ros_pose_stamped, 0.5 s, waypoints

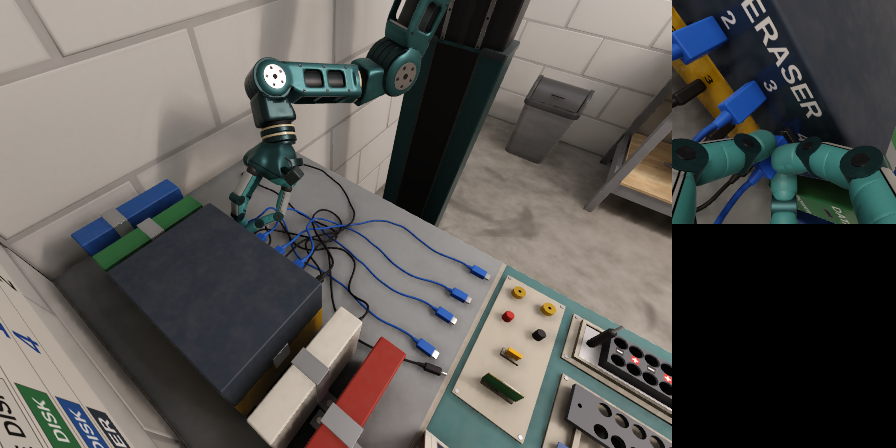R 579 -100 112, 77 -3 -64, 29 -88 38, 4, tips 0 -15 151, 0 0 144, -14 8 152. Base. Camera 779 236 542, -53 -36 -77, -59 81 3
pose: {position: {x: 0.5794, y: -0.0999, z: 0.1117}, orientation: {x: 0.879, y: 0.219, z: 0.407, w: 0.117}}
gripper: {position: 0.0041}
thumb: {thumb_x: 0.0000, thumb_y: -0.0151, thumb_z: 0.1509}
index: {index_x: -0.0001, index_y: -0.0001, index_z: 0.1437}
middle: {middle_x: -0.0136, middle_y: 0.0078, middle_z: 0.1517}
base: {forward: 0.0000, left: 0.0000, turn_left: 0.000}

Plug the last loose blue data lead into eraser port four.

pose: {position: {x: 0.5893, y: -0.1011, z: 0.1150}, orientation: {x: 0.877, y: 0.220, z: 0.410, w: 0.118}}
gripper: {position: 0.0000}
thumb: {thumb_x: 0.0000, thumb_y: -0.0006, thumb_z: 0.1433}
index: {index_x: -0.0053, index_y: -0.0027, index_z: 0.1402}
middle: {middle_x: 0.0047, middle_y: -0.0066, middle_z: 0.1393}
base: {forward: -0.0004, left: 0.0000, turn_left: 0.000}
